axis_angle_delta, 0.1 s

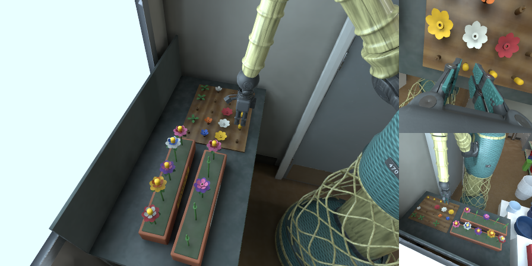R 468 -472 86, 1 0 -100, -48 -88 0, 28. Base. Camera 808 222 912, -13 -62 -78, -97 22 -2

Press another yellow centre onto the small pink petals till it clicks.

position: -0.1 -0.1 -0.9; rotation: -1.00 0.02 -0.03 0.2
base: 0.0 0.0 0.0
